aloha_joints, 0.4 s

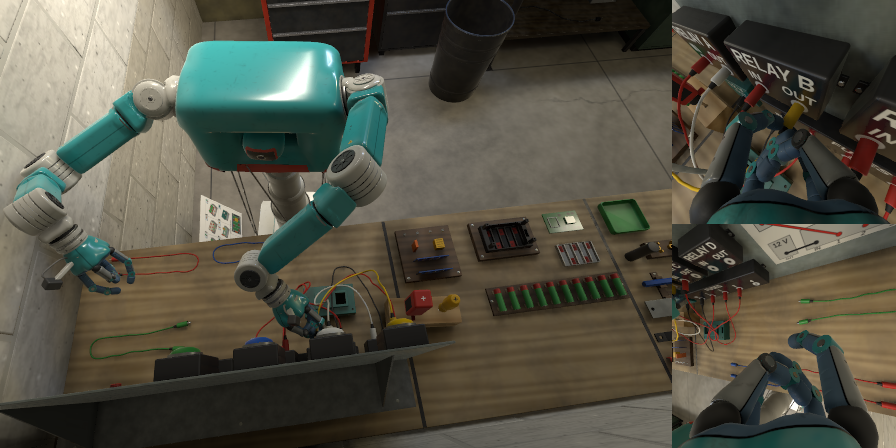R joints 53 62 -17 106 -95 88 2, 516 -277 1108, 43 42 -80, -57 -56 -60, 0, tips 0 22 80, 15 0 123, 0 -7 98, -15 0 123. L joints 112 20 -113 72 -104 87 65, 612 153 1037, 53 62 -58, 84 -32 44, 0, tips 0 -22 80, 9 0 119, 0 8 98, -9 0 120. Torso joints 443. Base. Camera 712 187 1860, -42 1 -91, 0 100 1
[1.959, 0.355, -1.975, 1.253, -1.824, 1.521, 1.129, 0.00, 0.000, -0.022, 0.080, 0.009, 0.000, 0.119, 0.000, 0.008, 0.098, -0.009, 0.000, 0.120, 0.928, 1.083, -0.302, 1.853, -1.664, 1.532, 0.030, 0.00, 0.000, 0.022, 0.080, 0.015, 0.000, 0.123, 0.000, -0.007, 0.098, -0.015, 0.000, 0.123, 0.443, 0.000, 0.000, 0.000]

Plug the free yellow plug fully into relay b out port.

[1.957, 0.357, -1.976, 1.248, -1.827, 1.517, 1.125, 0.00, 0.000, -0.023, 0.085, 0.018, 0.000, 0.118, 0.000, 0.017, 0.087, -0.018, 0.000, 0.119, 0.928, 1.083, -0.302, 1.853, -1.664, 1.533, 0.031, 0.00, 0.000, 0.024, 0.085, 0.015, 0.000, 0.123, 0.000, -0.017, 0.087, -0.015, 0.000, 0.123, 0.443, 0.000, 0.000, 0.000]
